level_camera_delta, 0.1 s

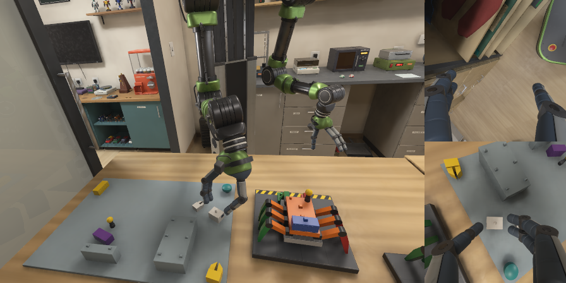R -15 404 397, -40 88 -26, -81 -21 55, 41, tips 0 -29 146, 12 29 147, -12 29 147. L 474 514 803, 19 91 -38, -40 42 81, 126, tips 0 75 145, 12 -74 147, -12 -74 147. Base. Camera 1312, -4 48 87, 100 8 0

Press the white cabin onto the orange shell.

R500493500501501499501t500500500i500500499m500500500 L500500500 B500500500
